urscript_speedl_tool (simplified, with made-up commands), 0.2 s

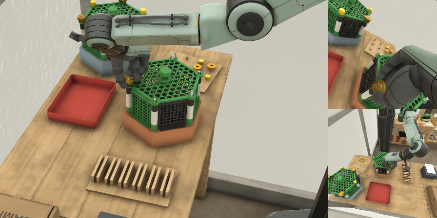R -77 851 1080, 1 100 1, 55 -1 83, 24, tips 20 34 148, 30 77 150, 8 77 150, -14 51 68. Camera 1038, 2 67 75, 100 -3 0

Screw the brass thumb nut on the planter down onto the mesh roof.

speedl(in_tool([-0.003, -0.002, -0.005, -0.02, 0.01, -0.72]), a=5)
rq_move(199)
set_thumb([0.000, -0.006, 0.001])
set_index([0.003, 0.008, 0.002])
set_middle([0.000, 0.000, 0.000])
set_ring([0.000, 0.000, 0.000])
